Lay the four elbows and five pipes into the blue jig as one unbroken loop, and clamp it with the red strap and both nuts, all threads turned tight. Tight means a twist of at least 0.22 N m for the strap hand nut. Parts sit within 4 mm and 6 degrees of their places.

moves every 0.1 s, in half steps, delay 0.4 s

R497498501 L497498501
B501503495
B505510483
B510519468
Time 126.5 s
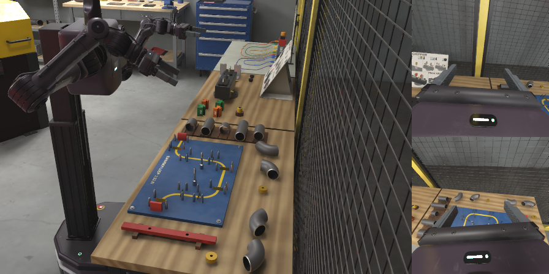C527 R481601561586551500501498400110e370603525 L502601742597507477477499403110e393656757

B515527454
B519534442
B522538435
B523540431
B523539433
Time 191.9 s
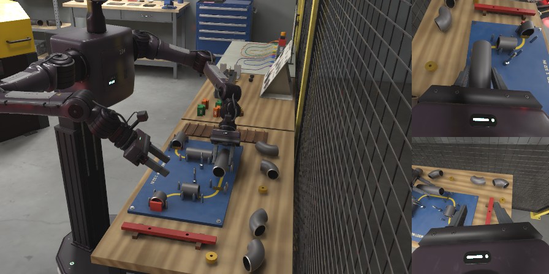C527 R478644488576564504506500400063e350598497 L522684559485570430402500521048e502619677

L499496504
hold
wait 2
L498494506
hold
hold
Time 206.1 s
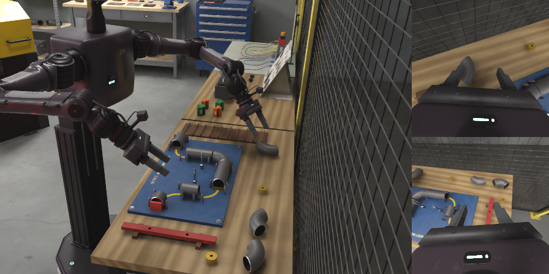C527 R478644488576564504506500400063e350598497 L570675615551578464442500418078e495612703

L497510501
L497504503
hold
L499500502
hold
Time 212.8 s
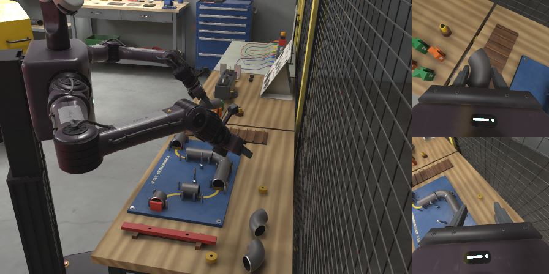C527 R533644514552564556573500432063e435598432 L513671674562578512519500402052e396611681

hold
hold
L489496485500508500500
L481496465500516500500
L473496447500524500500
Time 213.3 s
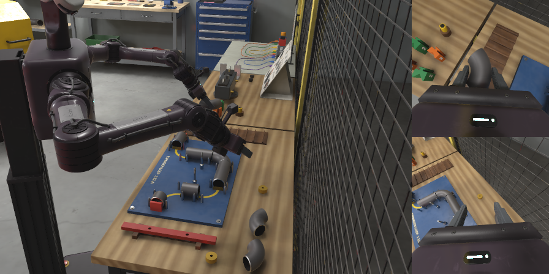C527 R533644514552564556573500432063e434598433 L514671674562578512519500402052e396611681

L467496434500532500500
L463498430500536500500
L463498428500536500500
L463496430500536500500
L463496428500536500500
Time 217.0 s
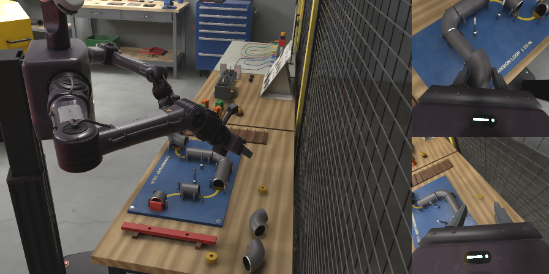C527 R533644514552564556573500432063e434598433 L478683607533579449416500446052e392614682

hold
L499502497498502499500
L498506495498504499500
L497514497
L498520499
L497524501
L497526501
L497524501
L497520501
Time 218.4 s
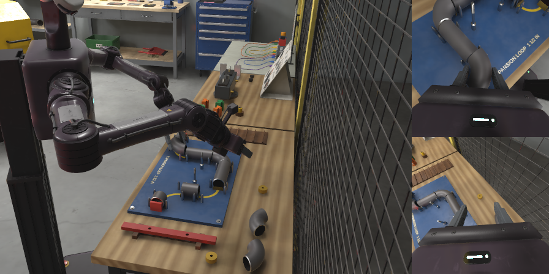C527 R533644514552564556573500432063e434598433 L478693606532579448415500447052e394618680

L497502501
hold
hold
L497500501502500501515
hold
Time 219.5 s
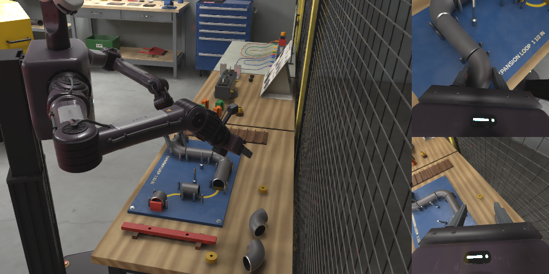C527 R533644514552564556573500432063e434598433 L479696607533579448415500447052e394619680

R499506485498496499515 L498480499
R505516465497492501500 L497458501
R510530442496488505500 L499430508
R513542421493484506500 L501410515501498498500
R515548411492482503500 L503406537503494493500
R515550410492482503500 L503412559506490490500
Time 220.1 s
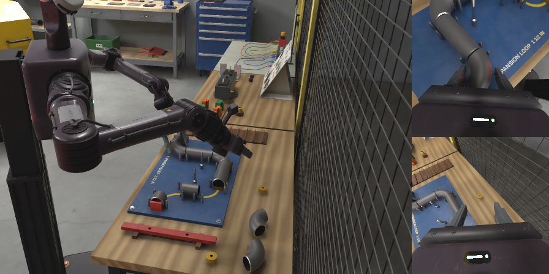C527 R534645512551565556575499433063e434598432 L479694607533579448415500447067e394618680

R515548410492480505500 L504420579508488486500
R515550410492480505500 L506432590508486484500
R516550408492480505500 L507444599509486482500
R516552408490482505500 L508450602509486482500
R515558416490484503500 L507454599509484482500
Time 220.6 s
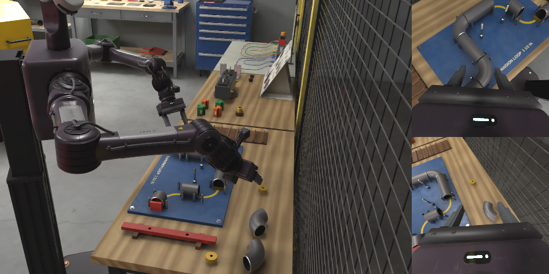C527 R537656492540570559583499444078e435599433 L480673615539579452418506443067e387610684

R513564428492484503500e585502563 L508456597509484482500
R508564452495488502500e568500556 L507456599509484482500
R507560471e543510540 L506454603509484482500
R499550487496500499500e516518519 L502456595508486484500
R495532496e504514506 L502462578508488486500
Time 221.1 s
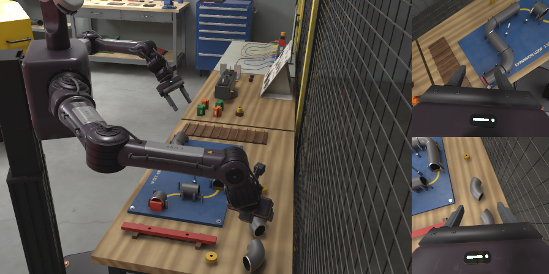C527 R542671467526576560592500460078e450603441 L482657641557574465429524434067e370603685

R496516499e503508503 L502474556506492490500
Re505504504 L502484535503494493500
R499500502 L502492518
L498498506
hold
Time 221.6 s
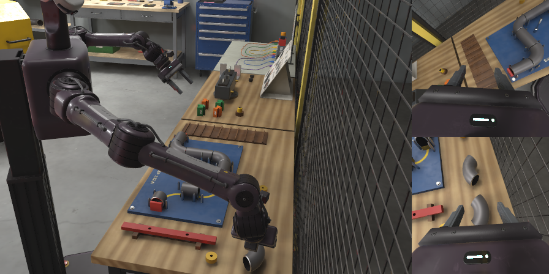C527 R543686459522578559594500465078e460605449 L485646666572566480443539428067e359598684

hold
hold
hold
R495516502
R495534502
R495544502
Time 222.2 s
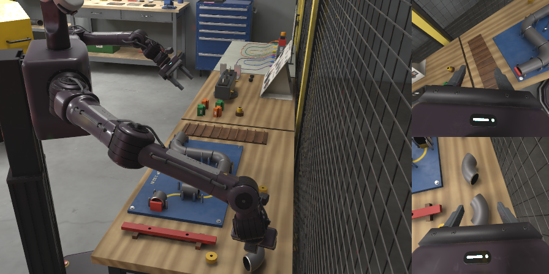C527 R543687459522578559594500465078e460605449 L485643671574564482446542427067e358598684

R496544500500500500460
R496536500500500500460
R496524500500500500460
R497510501
R497502501498500499460
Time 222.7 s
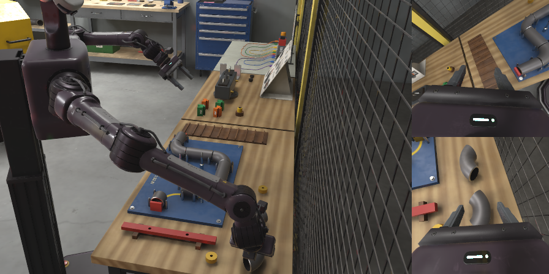C527 R543695459522578559594500465078e461609450 L485644671574564482446542427067e358598684

R497498501500500500460
R496498500500500500490
R497498501500500500490
R497498501501500498490
hold
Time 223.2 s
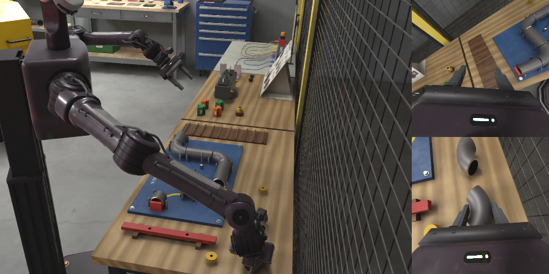C527 R543699459522578559594500465052e462612453 L485644671574564482446542427067e358598684

hold
hold
hold
hold
R497480501
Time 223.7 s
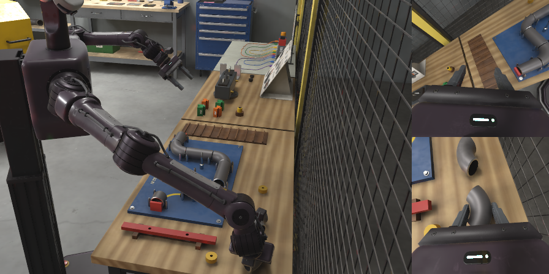C527 R543699459522578559594500465052e462612453 L485644671574564482446542427067e358598684

R497456501
R497424503500502500500
R491402512500504500500
R483398532500508500500
R475410555500512500500
R466436577500516500500
R460460592500520500500
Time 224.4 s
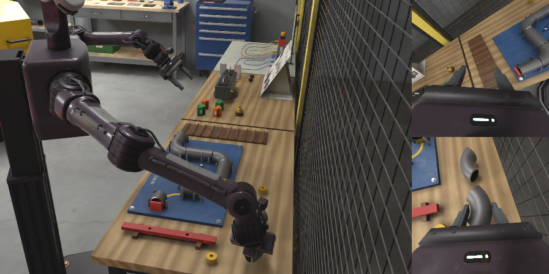C527 R543689460522578558593500464052e459607449 L486644671574564482446542427067e358598684

R459478602503522499500
R458490604503524499500
R456496603502524501500
R456496603500524500500
R457496601500524500500
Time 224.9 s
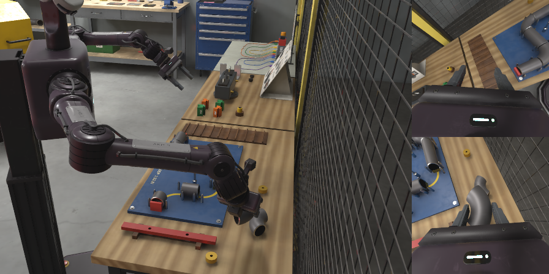C527 R535671478531579553587500450052e441600435 L485643671574564482446542427067e358598684

R455496601500522500500
R455496601500522500500
R456498599502524501500
R456506599502524501500e561510532
R459516591500522500500e571512544
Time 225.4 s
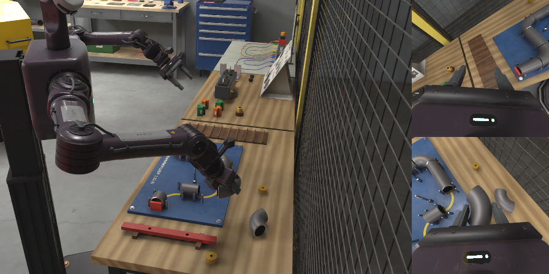C527 R525671506542579545573500431052e435599433 L485644671574564482446542427067e358598684

R472534567500514500500
R482550536500508500500
R491542512
R494526498
R498510495
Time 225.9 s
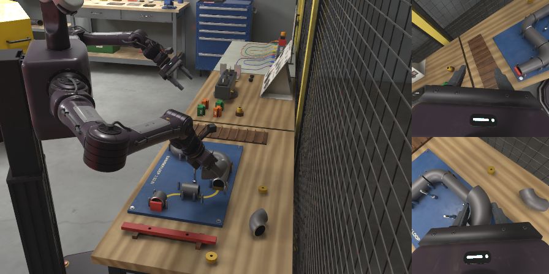C527 R514676534551579534556500417052e451603441 L485644671574564482446542426067e358599684

R497504497
hold
hold
R498496499 L498498499
hold
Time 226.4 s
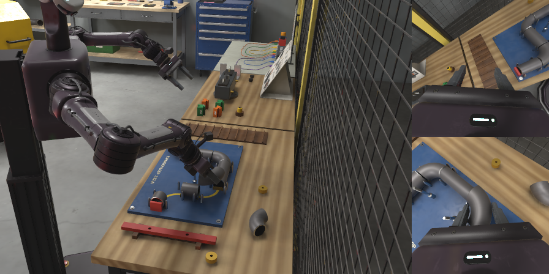C527 R513683536552579533555500416052e453605443 L485643671574564482446542427067e358599684

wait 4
R500500496500504500500
R501506492500506500500
R500514494503504499500
R499520497
R497524497500502500500
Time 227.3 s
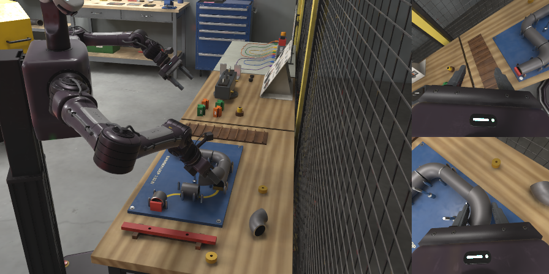C527 R513683536551579533554500416052e453606443 L485644671574564482446542427067e358599684

R498526499
R498524499
R496520500
R496516500
R496514500
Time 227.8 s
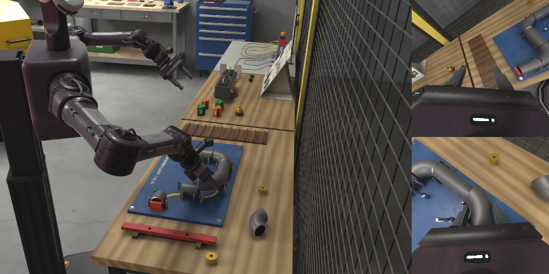C527 R513689535553579532552500414052e453607444 L485644671574564482446542427067e358599684

R497510501
R497510501
R496506499
R496500499
hold
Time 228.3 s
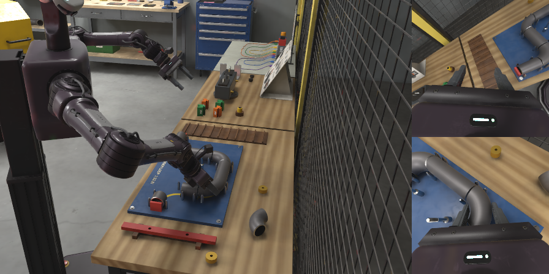C527 R513695535552579532552500414052e454609445 L485644671574564482446542427067e358599684

hold
R498500499500500500515
hold
R496498499
hold
hold
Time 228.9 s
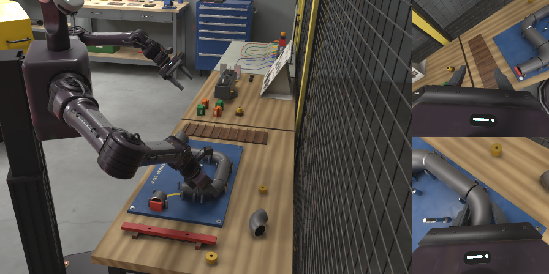C527 R513696536553579532552500414052e455610445 L485644671574564482446542427067e358599684

R499498497
hold
hold
hold
hold
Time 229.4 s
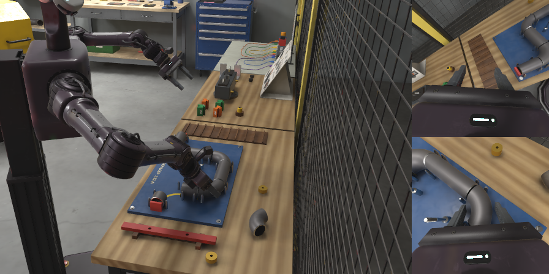C527 R513696536553579532552500414067e455610445 L485644671574564482446542427067e358599684

hold
R499500497
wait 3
R499480497
R499456497
R502428494500498500500
R509410488500494500511
R526414471500484500500
R544432453500472500500
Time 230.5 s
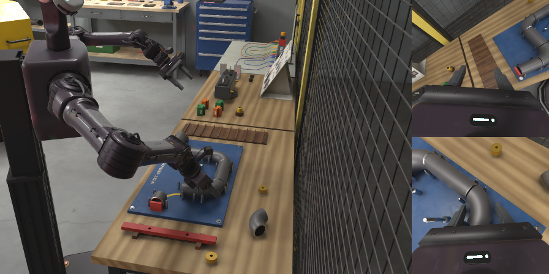C527 R513695535552579532552500414067e454610445 L485644671574564482446542427067e358599684

R558460439500466500500
R564486434503464499500
R564500433503462499500e500494500
R563500430501462498500e516494508
R563500432501462498500e531496518
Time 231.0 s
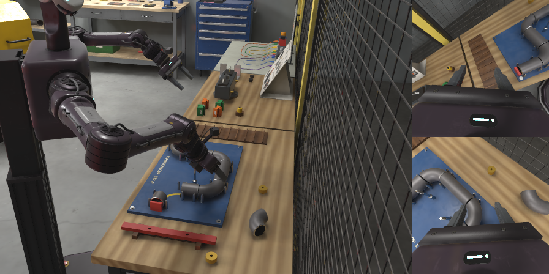C527 R519675529548579538562500421069e448603439 L485644671575564482446542427067e358599684

R561504431500462500500
R560512433500462500500
R556524438501464498500
R538542457501476498500
R520556476500488500500e541510544
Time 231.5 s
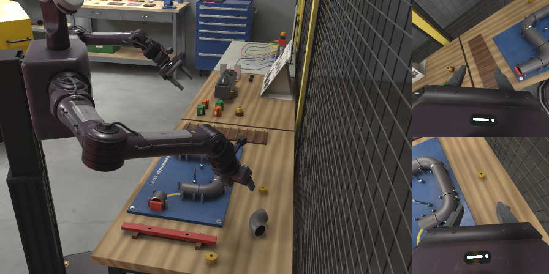C527 R536673511533578553585500448078e448601439 L485644671574564482446542427067e358598684

R504548489e524510526
R500526496
R496512499
R497504501
hold
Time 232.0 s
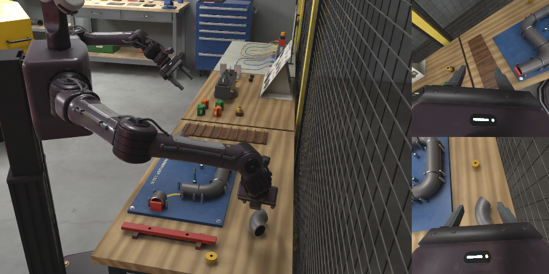C527 R549683497517578561596501473078e462603452 L486644671574564482446542427067e358598684

R498500499
hold
hold
hold
R497498501
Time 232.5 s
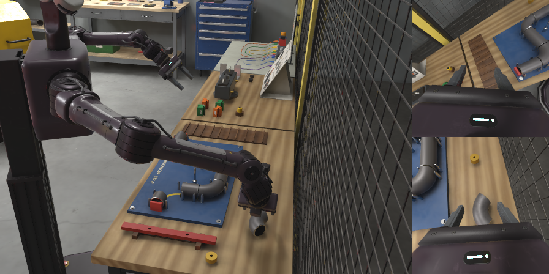C527 R549687497517578561596500473078e463604453 L485644671574564482446542427067e358598684

hold
R497498503
hold
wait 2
R496514500
R495532502501498498500
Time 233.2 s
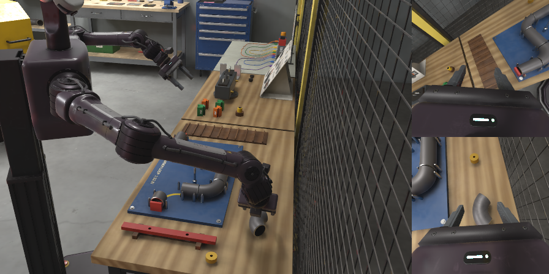C527 R549687497517578561596500473078e463604453 L485644671574564482446542427067e358598684

R497544503
R498544499500500500460
R497536501498500499460
R498524499499500497460
R496512499500500500460
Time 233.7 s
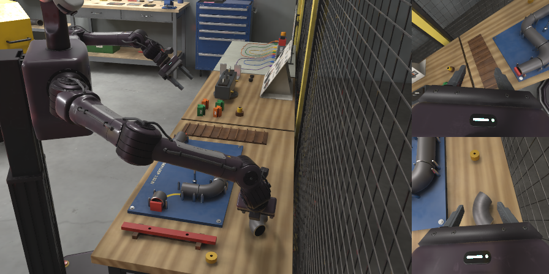C527 R548692497517577561596500473078e464606453 L485643671574564482446542427067e358598684

R496500499500500500460
R496500500500500500490
R496500500500500500490
R497500501500500500490
hold
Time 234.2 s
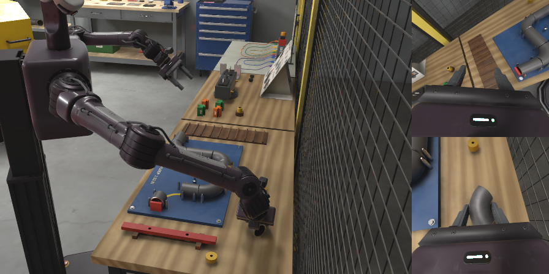C527 R549699497517578561596500473052e465610456 L485643671574564482446542427067e358598684

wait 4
R498486499
R498470499
R500444500
R497422501
R497410501
R496412500
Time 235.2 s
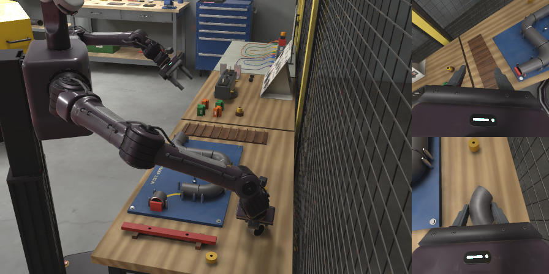C527 R548697497517578560596500473052e465608455 L486644671574564482446542427067e358598684

R497428501
R499444502
R497462501
R498476499
R498486499
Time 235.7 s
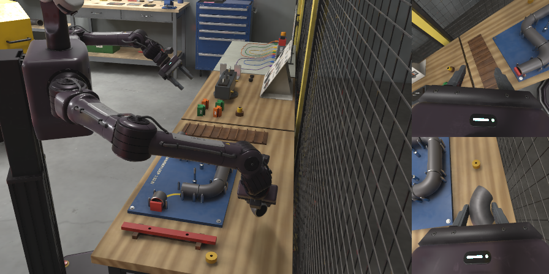C527 R548678497517578560596499473052e462601451 L485643671575564482446542427067e357598684

hold
hold
hold
B497501495
B490504482
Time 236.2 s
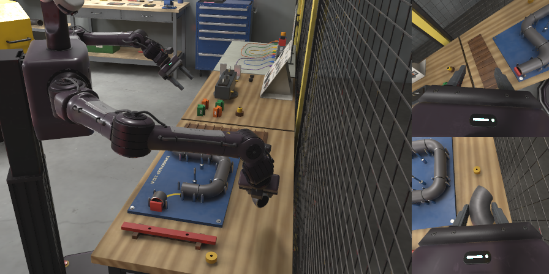C527 R548671497517578561596499474052e461598450 L485643671574564482446542427067e358598684

B481508464
B473512449
L490494498501500498500 B469513442
B470513444
B475511454
B483507468
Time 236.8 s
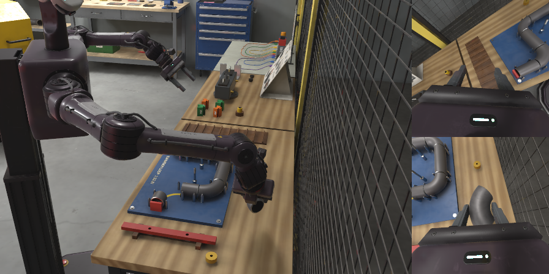C527 R542672488520578559595500468052e450598445 L488644665573565478442541430067e360598685

B493503486
hold
hold
hold
hold
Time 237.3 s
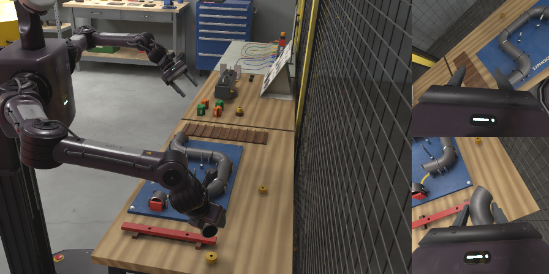C527 R510671461531577555587499451052e415598436 L490643645568564465431542442067e370598687

hold
hold
hold
hold
R491496514500502500500
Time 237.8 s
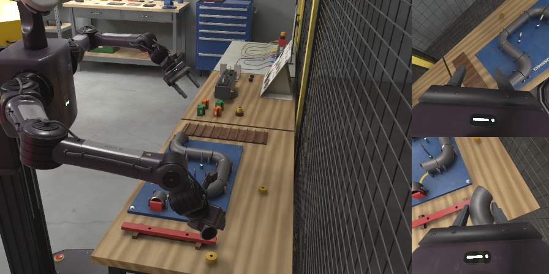C527 R511671461531578555587499451052e414598436 L491644644568564465430542442067e370598687

R480494531500506500500
R468494554500510500500
R461494575500514500500
R456496588500516500500
R454496592500516500500
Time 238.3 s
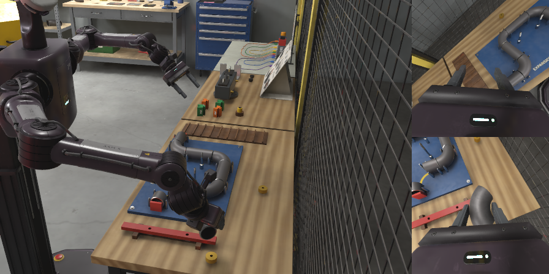C527 R510671462531578554587500450052e413598435 L492644644568564465430542442067e370598687

R454496592500516500500
R455496590502516501500
R453498589502516501500
R454496592500516500500
R454496592500516500500
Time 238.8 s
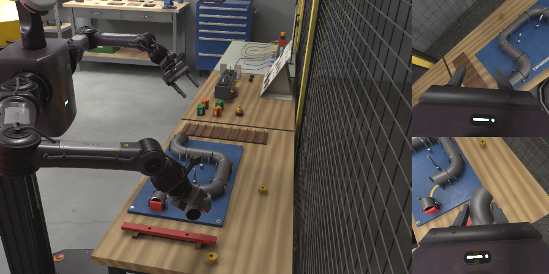C527 R500671482538578549579499439052e402600430 L491643644568564465430542442067e370598687

R452496591500516500500e532498512
R453498589499516502500
R455500590500516500500
R454510587500516500500
R457520580500514500500
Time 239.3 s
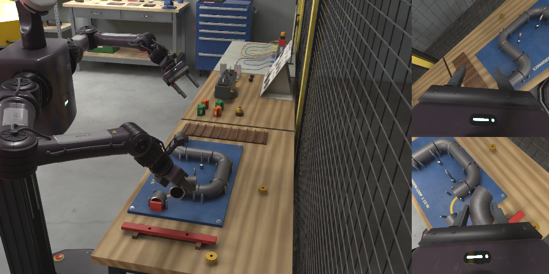C527 R489671507545579542569500427052e401601430 L491643645568564465430542442067e370598687

R471536553499510502500
R484548524
R492540505502502501500
R497522497
R498508495
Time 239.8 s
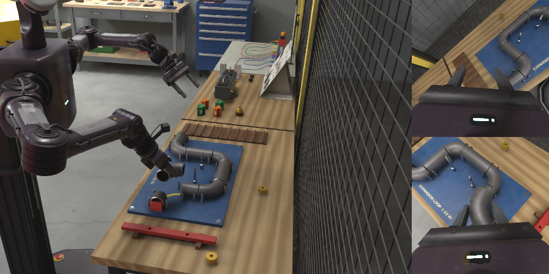C527 R477674531551579534557499418052e416604437 L491644645568564465430542442067e370598687

R497502497
hold
hold
hold
hold
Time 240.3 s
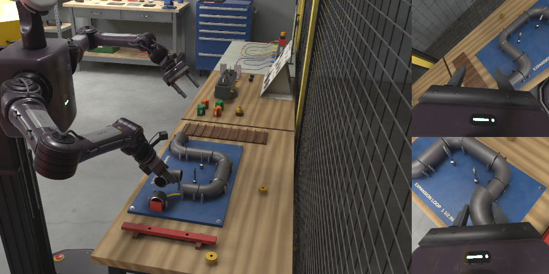C527 R476683535551579533555500416052e419608440 L491643645568564465430542442067e370598687

hold
R499496497
R500496496
hold
hold
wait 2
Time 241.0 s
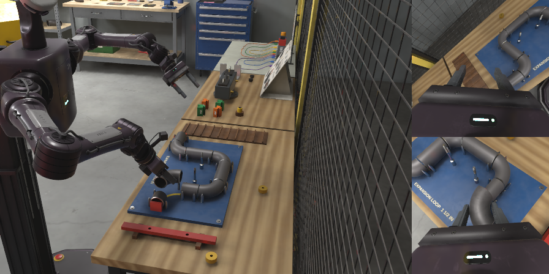C527 R476683534551580533555500416052e419608440 L491644645568564465430542442067e370598687

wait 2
R495500502501500498500
R494506504
R495514502
R496520499
R496524499
R496526499e505506508
R497524497
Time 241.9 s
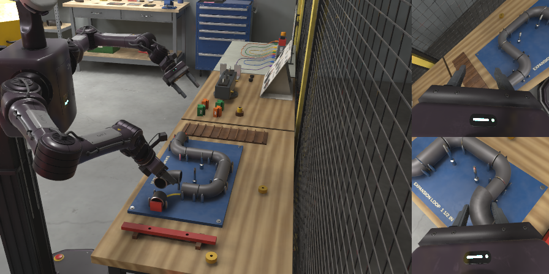C527 R475684535551579533555500416052e419608440 L491644645568564465430542442067e370598687

R500518496 L496498499
R499518497
R499514497
R498512495
R500510496
